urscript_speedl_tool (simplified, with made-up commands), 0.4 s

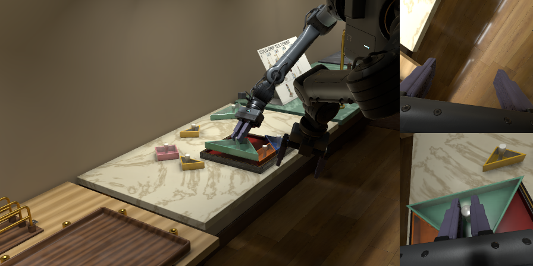R 109 678 1700, -53 61 -59, -74 0 67, 17. L 240 571 1206, -17 93 34, 93 26 -25, 94. Base. Camera 770, -2 36 93, 100 4 0

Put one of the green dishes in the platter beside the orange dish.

right: speedl(in_tool([-0.020, 0.001, 0.015, 0.00, 0.00, 0.00]), a=5)
right: rq_move(254)
left: speedl(in_tool([0.000, 0.000, 0.000, 0.00, 0.00, 0.00]), a=5)
left: rq_move(0)
set_base([0.000, 0.000, 0.000])
